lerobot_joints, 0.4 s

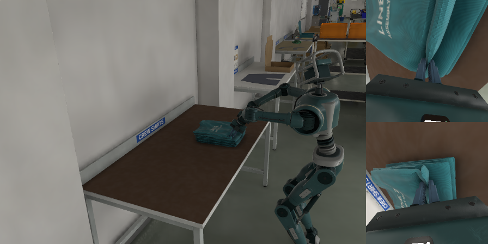R joints 90 36 -107 91 -118 55 151, 598 -162 878, 50 6 -86, -86 -9 -51, 10. L joints 93 11 -111 82 -117 66 -2, 580 26 877, 50 6 -86, -86 -9 -51, 9. Torso joints 376. Base. Camera -196 1999 1829, 48 -80 -37, -87 -50 -5
{"right_j1.pos": 89.8, "right_j2.pos": 36.1, "right_j3.pos": -106.8, "right_j4.pos": 90.5, "right_j5.pos": -117.6, "right_j6.pos": 54.9, "right_j7.pos": 150.7, "right_grip.pos": 9, "left_j1.pos": 92.5, "left_j2.pos": 11.1, "left_j3.pos": -111.3, "left_j4.pos": 81.9, "left_j5.pos": -116.8, "left_j6.pos": 65.7, "left_j7.pos": -1.8, "left_grip.pos": 8, "t1.pos": 376.5, "forward.pos": 0.0, "left.pos": 0.0, "turn_left.pos": 0.0}

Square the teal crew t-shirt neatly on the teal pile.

{"right_j1.pos": 89.9, "right_j2.pos": 36.0, "right_j3.pos": -106.8, "right_j4.pos": 90.2, "right_j5.pos": -117.2, "right_j6.pos": 55.1, "right_j7.pos": 150.3, "right_grip.pos": 0, "left_j1.pos": 92.6, "left_j2.pos": 11.0, "left_j3.pos": -111.2, "left_j4.pos": 81.5, "left_j5.pos": -116.3, "left_j6.pos": 65.9, "left_j7.pos": -2.3, "left_grip.pos": 4, "t1.pos": 376.1, "forward.pos": 0.1, "left.pos": 0.0, "turn_left.pos": 0.0}
